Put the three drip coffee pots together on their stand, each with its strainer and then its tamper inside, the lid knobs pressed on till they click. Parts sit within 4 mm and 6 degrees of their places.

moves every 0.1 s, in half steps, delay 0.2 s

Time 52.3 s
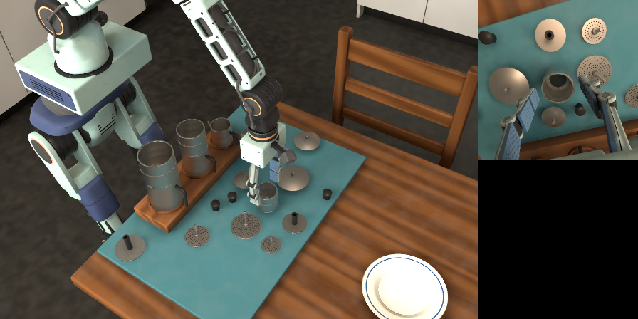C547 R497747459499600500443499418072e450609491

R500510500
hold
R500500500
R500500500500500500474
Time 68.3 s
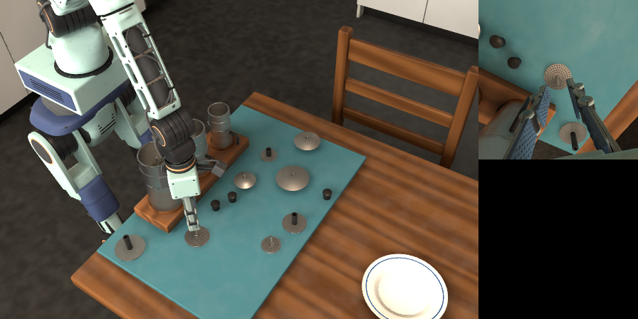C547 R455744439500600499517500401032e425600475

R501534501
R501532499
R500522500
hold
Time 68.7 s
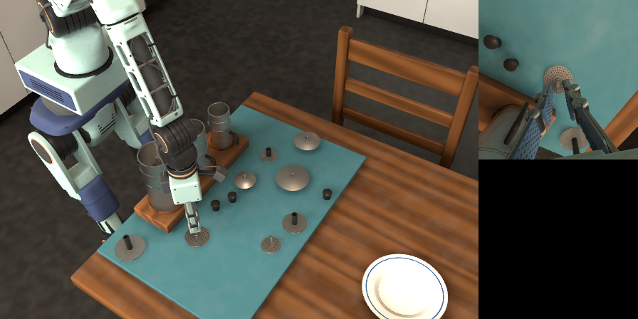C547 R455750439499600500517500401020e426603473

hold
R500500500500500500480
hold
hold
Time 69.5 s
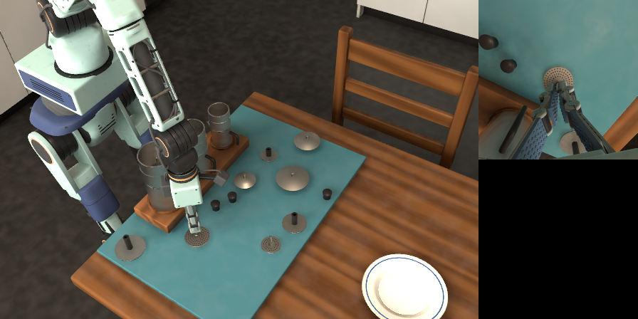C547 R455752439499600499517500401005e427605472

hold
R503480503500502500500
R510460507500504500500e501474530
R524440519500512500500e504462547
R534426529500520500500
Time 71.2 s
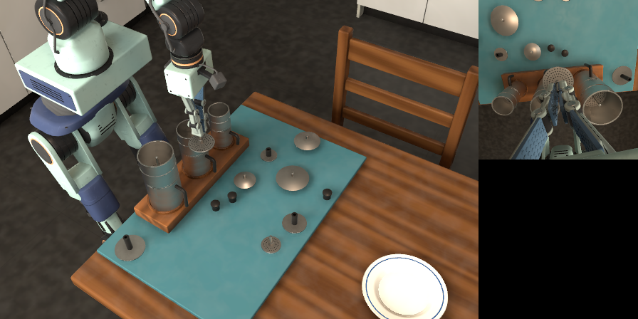C547 R460704473500600499455499411004e410575515

R484514541501510501500
R494516525501506501500
R500512511
hold
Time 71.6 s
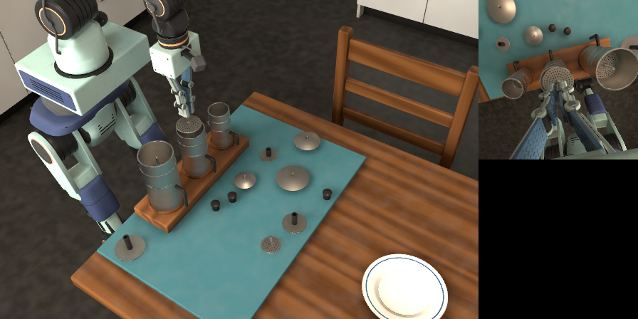C547 R453704486499600498443498418004e401573522

R500500500501500499500
hold
hold
R501510501
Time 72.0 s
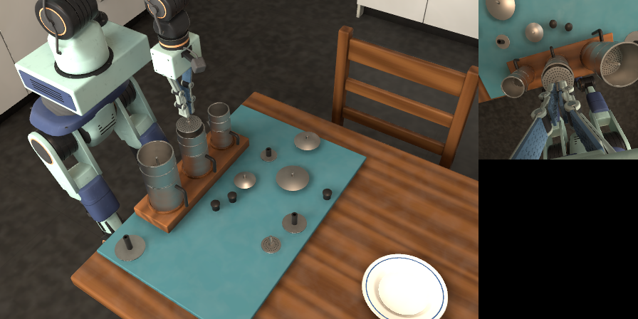C547 R453705488499600499442499418004e402573522

R504522501
R503528500
R500530500
R500536500
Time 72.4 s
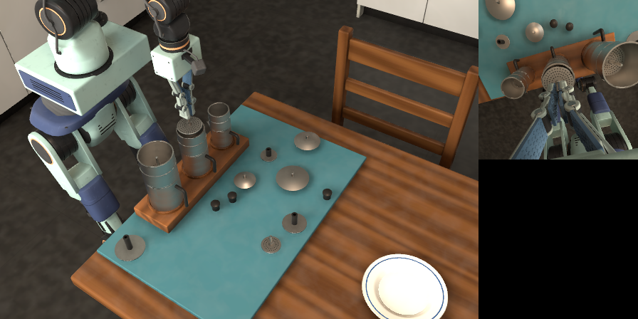C547 R454707488499600500442499418004e404573521

R500544500
R501546499
R500544500
R500536500
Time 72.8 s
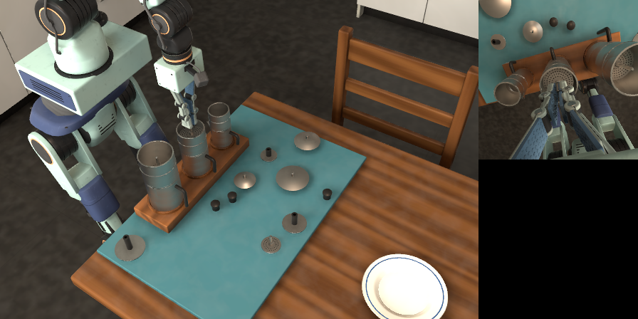C547 R454716488499600500442499418004e411575517

R501526501
R500512500
hold
hold
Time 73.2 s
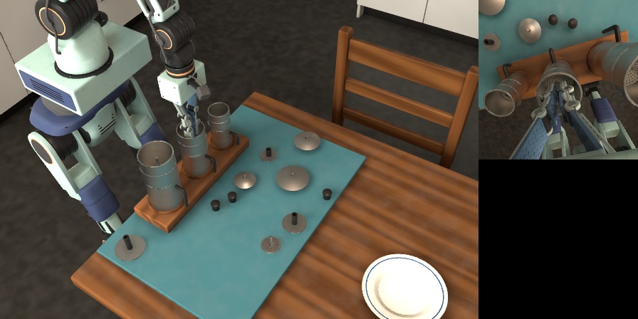C547 R454724488499600500442499418004e417578513

R500502500500502500510
R500502500500502500507
R500500500500500500500
hold
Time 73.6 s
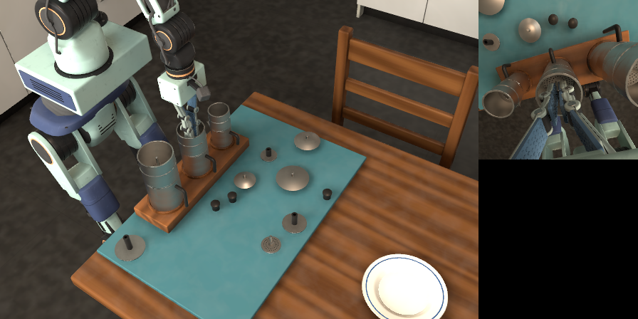C547 R454724488499600500442499419008e418578513

hold
hold
R500478500
R500456500
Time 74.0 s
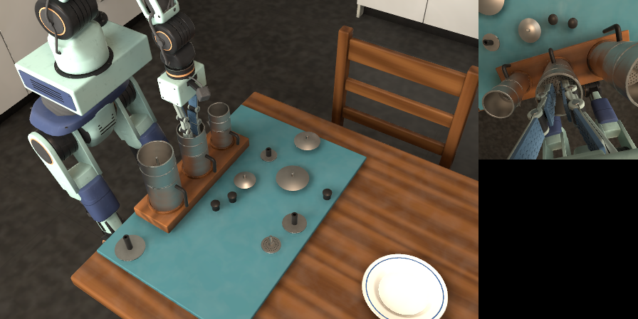C547 R454724488499600500442499419013e418578513

R503446497
R507452490500500500519
R524468468
R544488443
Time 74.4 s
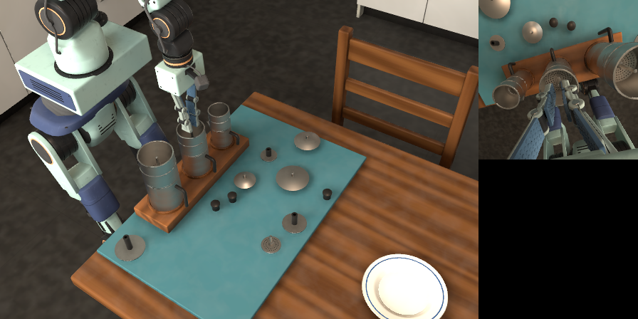C547 R454715487499600499442499419013e411575517

R559510426
R565524417
R565532417
R565536417
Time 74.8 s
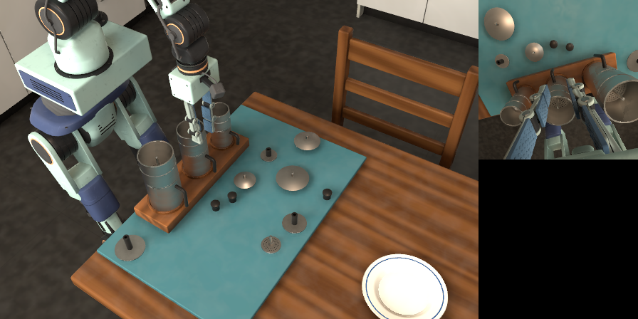C547 R465714474499600500442499419032e416578512

R563540419
R562544420
R562548420
R560552424
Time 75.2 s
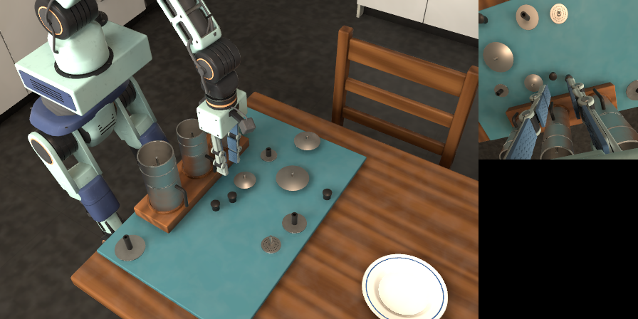C547 R479722456498600500442499419032e431588499

R559556426
R557562427
R547562437
R537560452
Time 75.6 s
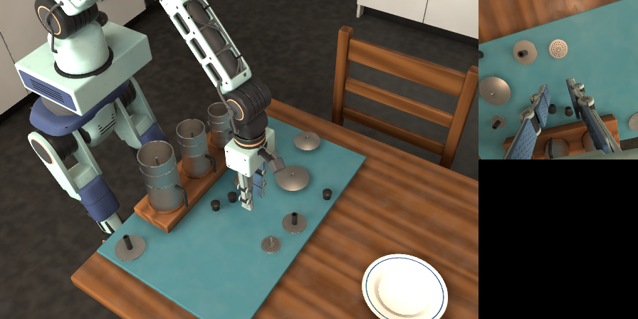C547 R492734439498600500442499419032e443604487

R523548472
R511534486
R504516496
hold
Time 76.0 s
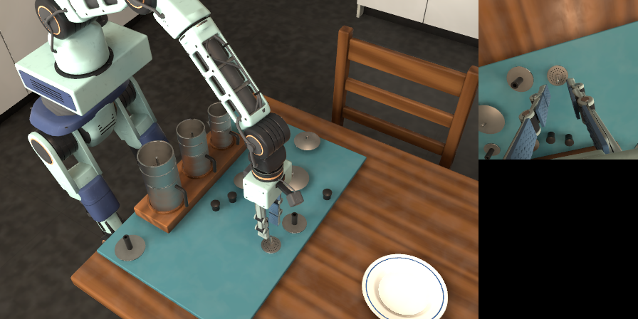C547 R499745430498600500442499418032e450620479

hold
hold
hold
R500518500500500500488
R500536500
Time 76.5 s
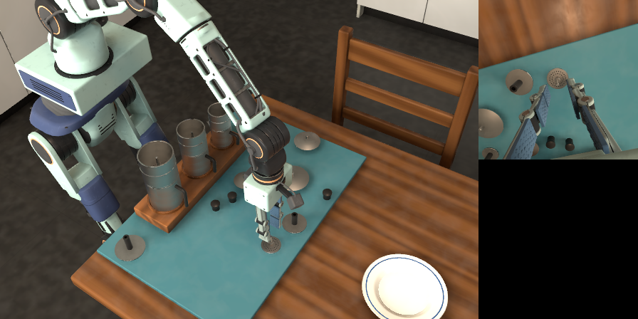C547 R499747430499600499442499418032e450621478

R501538499
R501526499
R500516500
hold
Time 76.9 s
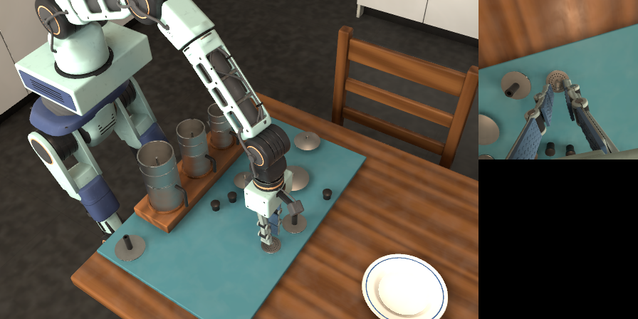C547 R499752430499600499442499418020e451625477

R500500500
R499498501500500500480
hold
R500500500
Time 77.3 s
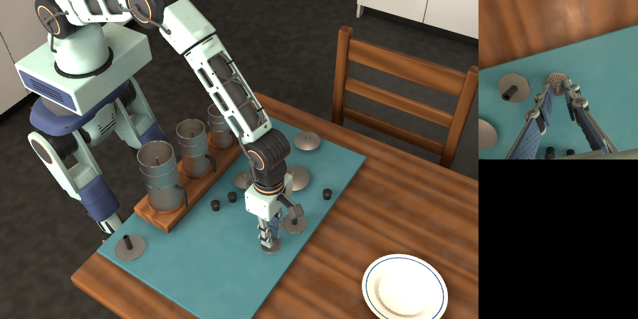C547 R499754430499600499442499418020e452627477

hold
hold
hold
hold
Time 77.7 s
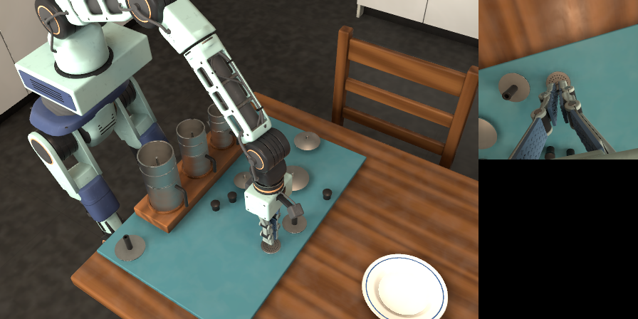C547 R499754430499600499442499418005e452626477

hold
R499480504
R496458513
R487440538
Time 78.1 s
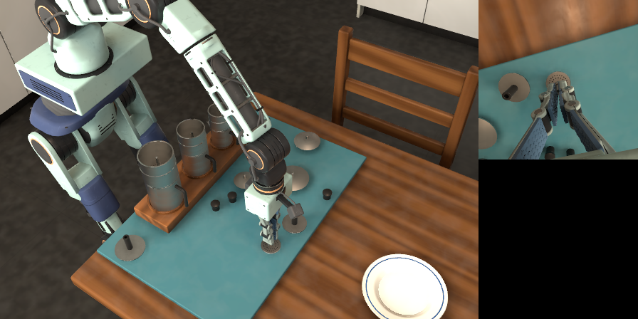C547 R499754430499600499442499418005e452626477

R477434562
R474434576
R469440583
R468444587
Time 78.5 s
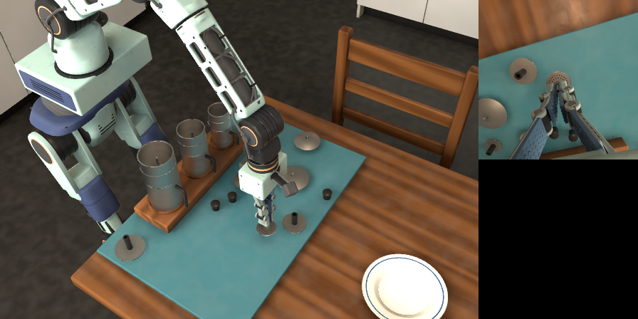C547 R496742438500600499442499419005e448613483

R468446590
R466448592
R465450590
R466452592
